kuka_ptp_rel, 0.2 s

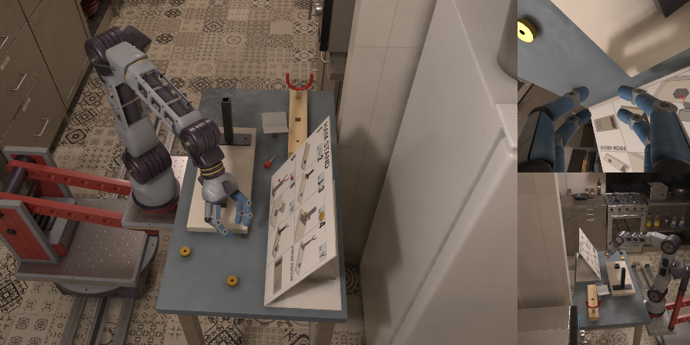R joints 42 -9 114 -9 43 -85, 646 -341 88, 32 -43 -84, 69 72 -11, 38, tips 19 -27 146, 18 27 147, -18 27 147, -18 -27 147. Torso joints 108. Base. Camera 784 -1029 1121, -6 64 -76, 100 7 -2

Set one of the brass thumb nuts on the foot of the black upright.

PTP_REL {A1 5.12, A2 4.34, A3 -1.64, A4 2.95, A5 -5.86, A6 -1.06}
GRIP(38.0)
